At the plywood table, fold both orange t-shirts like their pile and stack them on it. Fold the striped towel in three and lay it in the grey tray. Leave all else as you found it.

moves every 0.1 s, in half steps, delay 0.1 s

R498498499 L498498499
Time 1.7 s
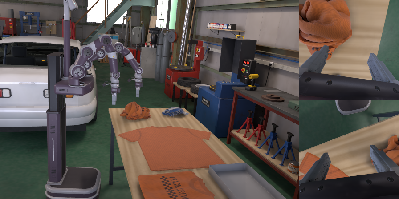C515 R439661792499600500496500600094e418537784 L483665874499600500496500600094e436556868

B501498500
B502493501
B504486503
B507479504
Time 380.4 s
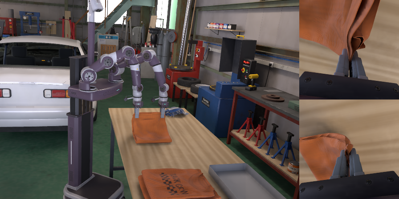C515 R487674754502600494477506597010e463551751 L537675766501600495478506597010e502558786

R501438481503500503500 L502438477
R501438481504500501500 L500436477503500503500
R499436484504500501500 L498436480505500503500
R499436482504500501500 L497436484504500501500
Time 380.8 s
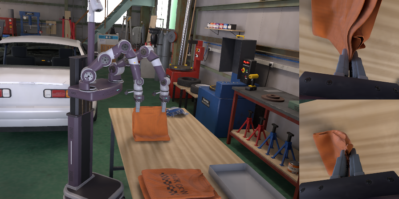C515 R487661750501600497477503597010e456541745 L538661761501600497477503597009e496551785

R499438482502498501500 L495438491504498501500
R497438482502496501500 L494438495502496501500
R494436481501492502500 L489434497501492502500
R490434480501490502500 L485434498500490500500
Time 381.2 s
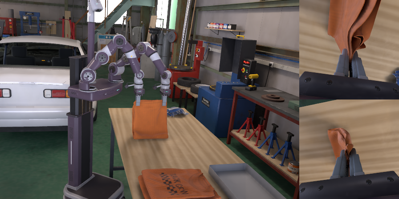C515 R487647746500600500475500597010e448532740 L537647758500600500476500597009e491544786

R488434479500488500500 L481434499500488500500
R485438477498486501500 L477438500501488502500
R485446477498486501500 L475446501501486502500
R486454479500484500500 L476454503500484500500
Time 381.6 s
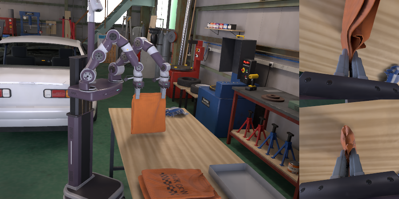C515 R485633741500600500467500594010e438524737 L534633758500600500468500595009e485536789

R484460480500480500500 L473460506502480499500
R482462480498478501500 L467462509501478502500
R480466481498478501500 L462464513501478502500
R480468481501478502500 L457468519500478500500
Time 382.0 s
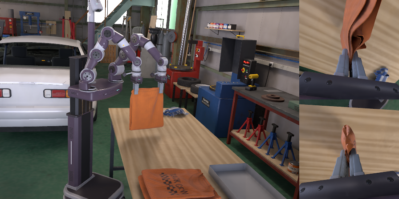C515 R482624736501600500454500589010e429520735 L528624759500600500454500589009e478530792

R480472481501478502500 L456472521500478500500
R480474481498478501500 L456474519501476502500
R480478483498476501500 L455476517501476502500
R483480484500476500500 L455480517501478502500
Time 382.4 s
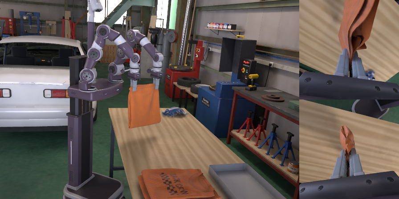C515 R478618732500600500440500580010e423518733 L519618763500600500440500580009e470524797

R485482484500478500500 L456482515501478502500
R485482484500478500500 L458482512500478500500
R485484485498478501500 L458484512500478500500
R486486487498478501500 L455486511501476502500
